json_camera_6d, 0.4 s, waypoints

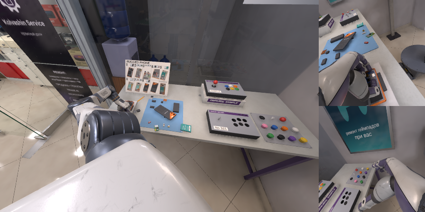R 475 130 229, 18 -18 97, 98 8 -17, 96, tips 15 -12 123, 21 106 124, 4 106 125, -13 107 122, -28 104 102. L -266 77 829, 1 90 44, -99 -6 15, 13, tips 17 -27 107, 17 -65 108, 6 -44 65, -10 -41 58, -22 -41 53. Base. Head 57 46. Camera 671, 0 -69 -72
{"right": {"position": [0.475, 0.130, 0.229], "rotation": [0.047, -0.981, -0.191, 0.982, 0.081, -0.170], "gripper": 0.096, "thumb": [0.015, -0.012, 0.123], "index": [0.021, 0.106, 0.124], "middle": [0.004, 0.106, 0.125], "ring": [-0.013, 0.107, 0.122], "little": [-0.028, 0.104, 0.102]}, "left": {"position": [-0.266, 0.077, 0.829], "rotation": [-0.165, 0.432, -0.886, -0.986, -0.061, 0.154], "gripper": 0.013, "thumb": [0.017, -0.027, 0.107], "index": [0.017, -0.065, 0.108], "middle": [0.006, -0.044, 0.065], "ring": [-0.010, -0.041, 0.058], "little": [-0.022, -0.041, 0.053]}, "base": [0.000, 0.000, 0.000], "head": [1.002, 0.804]}

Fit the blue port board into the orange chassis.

{"right": {"position": [0.475, 0.130, 0.230], "rotation": [0.047, -0.981, -0.190, 0.982, 0.080, -0.170], "gripper": 0.096, "thumb": [0.015, -0.012, 0.123], "index": [0.021, 0.106, 0.124], "middle": [0.004, 0.106, 0.125], "ring": [-0.013, 0.107, 0.122], "little": [-0.028, 0.104, 0.102]}, "left": {"position": [-0.266, 0.077, 0.830], "rotation": [-0.165, 0.420, -0.892, -0.986, -0.059, 0.154], "gripper": 0.019, "thumb": [0.017, -0.023, 0.107], "index": [0.016, -0.068, 0.108], "middle": [0.006, -0.045, 0.065], "ring": [-0.010, -0.040, 0.058], "little": [-0.021, -0.041, 0.052]}, "base": [0.000, 0.000, 0.000], "head": [1.002, 0.804]}
